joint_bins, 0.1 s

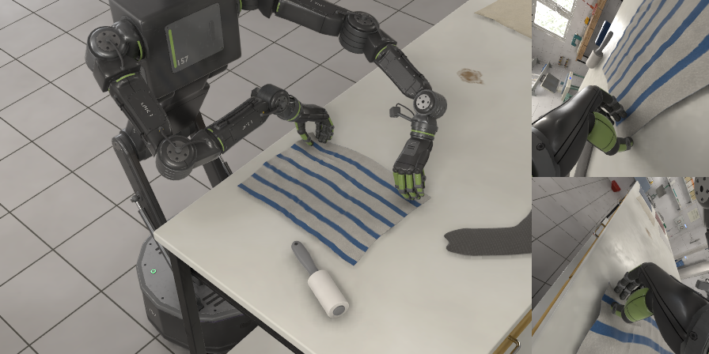R joints 59 4 -86 100 48 -56 -1, 338 188 16, 20 8 -98, -4 100 7, 14, tips 15 31 124, 21 63 126, 4 57 126, -12 56 122, -28 62 110. L joints 71 33 -78 43 119 -56 -96, 652 235 16, 33 -2 -94, -12 99 -7, 35, tips 12 -10 124, 21 -59 125, 4 -60 126, -12 -57 122, -28 -59 109. Torso joints 463. Camera 1570 -860 1421, -59 42 -69, 62 78 -6

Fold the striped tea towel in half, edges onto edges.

128 129 128 129 128 128 128 13 128 129 128 128 127 128 128 127 128 128 126 128 128 126 128 128 128 128 129 128 128 129 46 128 128 128 128 130 128 128 130 128 128 129 128 128 129 128 128
